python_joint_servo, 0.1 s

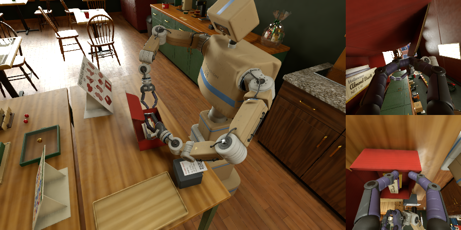R joints 101 29 -116 92 -45 18 -22, 433 -132 100, 0 42 -91, -100 0 0, 20, tips 0 -18 146, 0 18 147. L joints 63 38 -108 84 37 21 -119, 498 61 186, 43 -90 9, -21 0 98, 0, tips 0 17 142, 0 6 137. Torso joints 501. Base. Camera 589 769 825, -25 -71 -66, -95 31 2
right.servo_j([1.765, 0.503, -2.030, 1.608, -0.780, 0.316, -0.384])
right.gripper.move(0.020)
right.move_thumb(0.000, -0.018, 0.146)
right.move_index(0.000, 0.018, 0.147)
left.servo_j([1.104, 0.662, -1.886, 1.472, 0.637, 0.374, -2.072])
left.gripper.move(0.000)
left.move_thumb(0.000, 0.017, 0.142)
left.move_index(0.000, 0.006, 0.137)
torso.move(0.501)
base.move(0.000, 0.000, 0.000)

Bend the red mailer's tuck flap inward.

right.servo_j([1.758, 0.499, -2.033, 1.602, -0.780, 0.318, -0.384])
right.gripper.move(0.025)
right.move_thumb(0.000, -0.021, 0.147)
right.move_index(0.000, 0.021, 0.147)
left.servo_j([1.105, 0.662, -1.886, 1.471, 0.636, 0.374, -2.071])
left.move_thumb(0.000, 0.000, 0.133)
left.move_index(0.000, 0.023, 0.125)
